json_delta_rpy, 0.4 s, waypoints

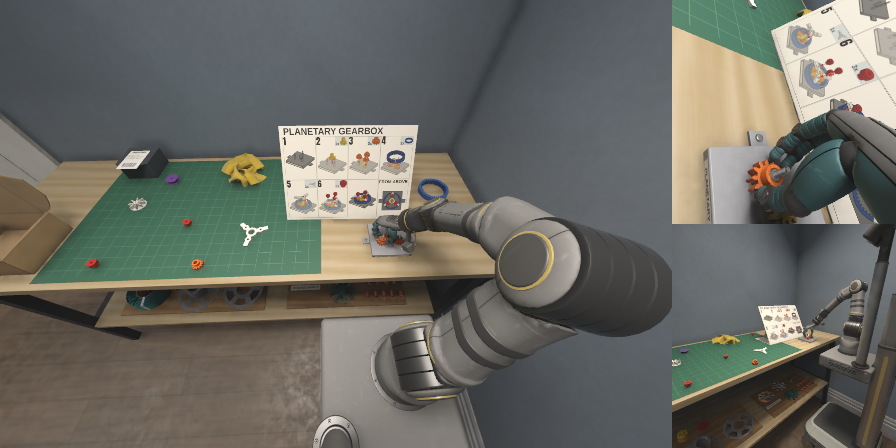R 400 -4 39, 0 1 -100, 73 68 0, 26, tips 12 19 105, 21 58 106, 5 58 106. Base. Camera 14 156 616, 61 -2 -79, -4 -100 0

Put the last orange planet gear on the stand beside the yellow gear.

{"arm": {"position": {"x": 1.9, "y": 10.4, "z": 34.9}, "thumb": {"thumb_x": 0.1, "thumb_y": -0.3, "thumb_z": 0.0}, "index": {"index_x": 0.0, "index_y": 0.6, "index_z": 0.0}, "middle": {"middle_x": 0.0, "middle_y": 0.5, "middle_z": 0.0}}, "base": {"forward": 0.0, "left": -0.6, "turn_left": 0.0}}
